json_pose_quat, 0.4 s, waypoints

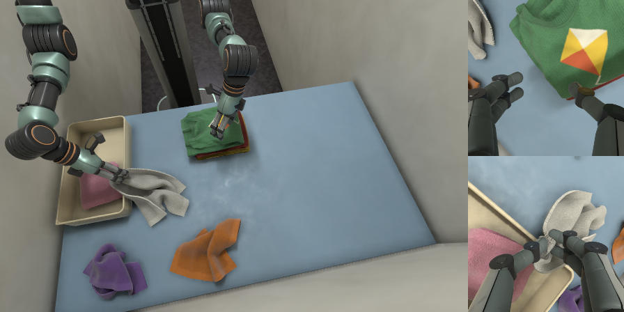R 583 -211 107, 10 37 -92, 70 64 34, 0, tips 0 -5 145, 12 11 146, -12 12 146. L 529 141 143, 17 -24 -96, -68 67 -29, 60, tips 0 39 146, 12 -38 147, -12 -38 147. Base. Camera 894 76 760, -39 10 -92, 26 97 0
{"right": {"position": [0.583, -0.211, 0.107], "rotation": [0.026, -0.379, -0.904, -0.196], "gripper": 0.000, "thumb": [0.000, -0.005, 0.145], "index": [0.012, 0.011, 0.146], "middle": [-0.012, 0.012, 0.146]}, "left": {"position": [0.529, 0.141, 0.143], "rotation": [0.032, -0.377, 0.914, -0.143], "gripper": 0.060, "thumb": [0.000, 0.039, 0.146], "index": [0.012, -0.038, 0.147], "middle": [-0.012, -0.038, 0.147]}, "base": [0.000, 0.000, 0.000]}

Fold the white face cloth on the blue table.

{"right": {"position": [0.594, -0.177, 0.106], "rotation": [0.030, -0.353, -0.915, -0.192], "thumb": [0.000, 0.023, 0.127], "index": [0.012, -0.012, 0.135], "middle": [-0.012, -0.010, 0.136]}, "left": {"middle": [-0.012, -0.039, 0.147]}, "base": [0.001, -0.001, -0.052]}
